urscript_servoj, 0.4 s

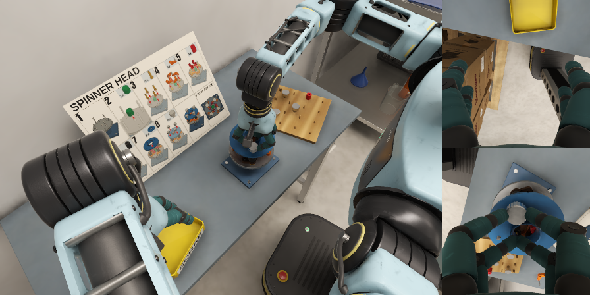R joints 98 10 -92 101 96 -93 74, 372 32 162, 2 -8 -100, 96 29 0, 16, tips 18 -16 130, 19 17 130, -19 5 126, -19 -4 125. L joints 14 112 8 113 -61 102 -65, 351 389 316, 0 0 -100, 0 -100 0, 112, tips 19 66 131, 19 -66 131, -19 -66 131, -19 66 131. Torso joints 664. Base. Camera 184 406 739, 36 -44 -82, -82 -57 -5
servoj([1.7070, 0.1793, -1.6007, 1.7693, 1.6786, -1.6148, 1.2930]) # right
rq_move(217) # right
set_thumb([0.018, -0.016, 0.130]) # right
set_index([0.019, 0.017, 0.130]) # right
set_middle([-0.019, 0.005, 0.126]) # right
set_ring([-0.019, -0.004, 0.125]) # right
servoj([0.2530, 1.9586, 0.1388, 1.9699, -1.0563, 1.7729, -1.1417]) # left
rq_move(0) # left
set_thumb([0.019, 0.066, 0.131]) # left
set_index([0.019, -0.066, 0.131]) # left
set_middle([-0.019, -0.066, 0.131]) # left
set_ring([-0.019, 0.066, 0.131]) # left
set_torso([0.664])
set_base([0.000, 0.000, 0.0000])

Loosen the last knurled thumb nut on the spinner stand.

servoj([1.6746, 0.1748, -1.5717, 1.7597, 1.5947, -1.5789, 0.1172]) # right
rq_move(252) # right
set_thumb([0.018, 0.021, 0.104]) # right
set_index([0.019, -0.034, 0.083]) # right
set_middle([-0.019, -0.032, 0.091]) # right
set_ring([-0.019, 0.032, 0.090]) # right
servoj([0.2517, 1.9579, 0.1380, 1.9693, -1.0576, 1.7718, -1.1425]) # left
set_base([0.000, 0.000, 0.0002])
